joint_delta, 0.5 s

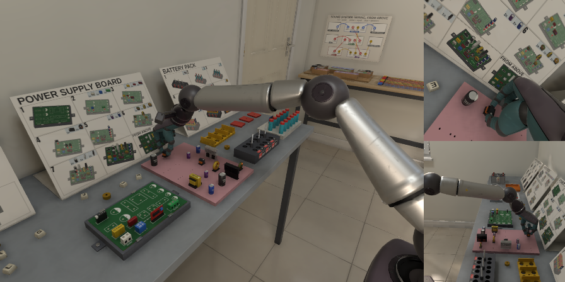R joints 13 57 35 49 -38 44 14, 799 35 824, 0 0 -100, 100 6 0, 6, tips 15 32 124, 16 62 125, 7 44 69, -10 40 61, -21 40 55. Torso joints 483. Base. Camera 182 515 1251, 58 -68 -45, -76 -65 2

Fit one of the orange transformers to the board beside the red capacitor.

R440362460671488475649494t501511496i502489496m500500495r500501496l499501496 B500500500
